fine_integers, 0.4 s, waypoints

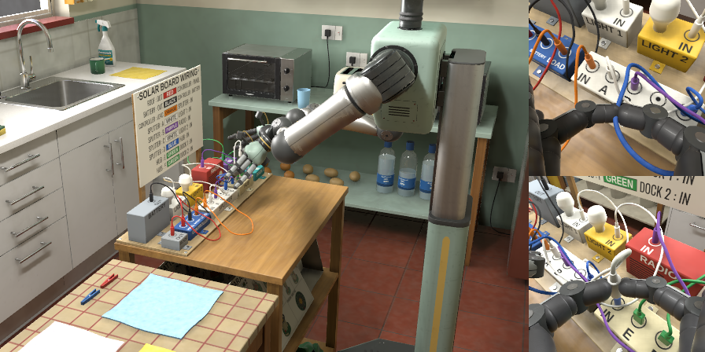R 631 -170 167, 70 59 -40, 64 -77 -1, 5, tips 0 -14 130, 23 88 141, 0 9 131, -23 87 141. L 605 -10 133, 63 40 -66, 41 -90 -15, 0, tips 0 9 128, 23 -84 143, 0 -3 130, -23 -78 145. Base. Camera -149 1865 947, 30 -88 -37, -95 -32 1
63108,-17021,16730,-22124,-7898,-14419,516,0,-1370,12993,2303,8797,14068,0,916,13148,-2303,8746,14101,60517,-966,13297,-25674,-4690,-10961,0,0,858,12835,2303,-8403,14309,0,-289,13009,-2303,-7752,14510,0,0,0

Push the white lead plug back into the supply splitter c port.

63113,-17029,16722,-22123,-7891,-14416,0,0,-569,12500,2303,8817,14051,0,-196,12437,-2303,8821,14048,56251,-2447,11435,-25896,-4052,-11145,0,0,-307,12033,2303,-8876,13981,0,1597,11593,-2303,-7799,14500,0,-6,-3
